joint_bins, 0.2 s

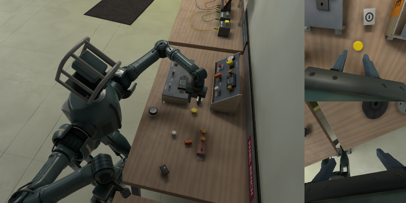R joints 153 70 -117 110 -59 114 -138, 328 -348 244, 1 0 -100, 0 -100 0, 110. L joints 124 62 -118 98 -75 91 125, 450 352 99, -1 1 -100, 100 5 -1, 42. Torso joints 301. Base. Camera 595 -599 1107, -27 62 -73, 92 40 0

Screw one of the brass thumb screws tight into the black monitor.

128 128 128 128 128 128 128 255 116 100 134 111 134 121 131 98 128 128 128 128
